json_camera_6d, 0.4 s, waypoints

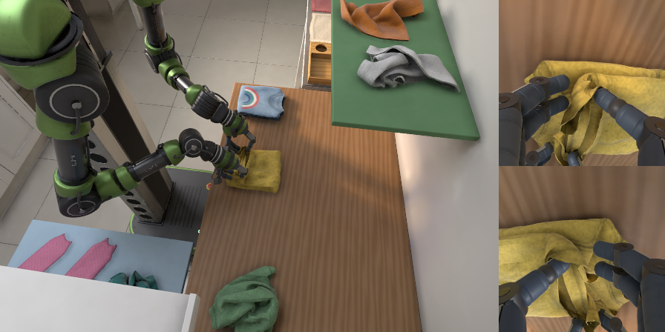R -51 32 1058, 25 43 87, -94 -9 31, 23, tips 0 -20 145, 12 20 146, -12 20 146. L -25 -66 1115, 22 63 75, 97 -9 -21, 24, tips 0 21 145, 12 -20 146, -12 -20 146. Base. Camera 1766, 0 -51 -86
{"right": {"position": [-0.051, 0.032, 1.058], "rotation": [-0.215, 0.900, -0.379, -0.945, -0.093, 0.314], "gripper": 0.023, "thumb": [0.000, -0.020, 0.145], "index": [0.012, 0.020, 0.146], "middle": [-0.012, 0.020, 0.146]}, "left": {"position": [-0.025, -0.066, 1.115], "rotation": [0.067, -0.772, 0.632, 0.974, -0.087, -0.210], "gripper": 0.024, "thumb": [0.000, 0.021, 0.145], "index": [0.012, -0.020, 0.146], "middle": [-0.012, -0.020, 0.146]}, "base": [0.000, 0.000, 0.000]}

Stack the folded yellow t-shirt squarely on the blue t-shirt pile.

{"right": {"position": [-0.050, 0.031, 1.056], "rotation": [-0.222, 0.897, -0.381, -0.956, -0.123, 0.268], "gripper": 0.029, "thumb": [0.000, -0.023, 0.145], "index": [0.012, 0.023, 0.146], "middle": [-0.012, 0.023, 0.146]}, "left": {"position": [-0.026, -0.066, 1.113], "rotation": [0.059, -0.777, 0.627, 0.985, -0.057, -0.163], "gripper": 0.029, "thumb": [0.000, 0.023, 0.145], "index": [0.012, -0.022, 0.146], "middle": [-0.012, -0.022, 0.146]}, "base": [0.000, 0.000, 0.000]}
